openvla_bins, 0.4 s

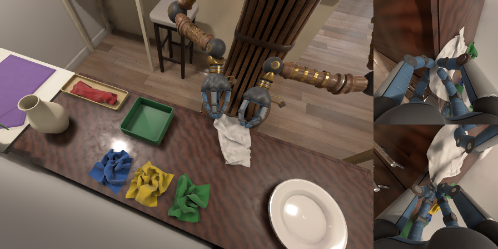R 133 -48 809, 3 98 20, -30 20 -93, 1, tips 0 -11 181, 13 3 182, 0 9 182, -11 -1 181. L 281 -3 839, -36 91 20, 45 36 -82, 15, tips 0 18 176, 16 0 175, 0 -16 175, -17 0 175. Base. Camera 745, 2 -47 -88

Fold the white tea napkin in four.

128 128 128 128 128 128 0 128 128 128 128 128 128 128 128 128 128 128 128 128 128 128 128 128 128 19 128 130 130 131 128 130 128 125 130 125 128 130 128 128 128
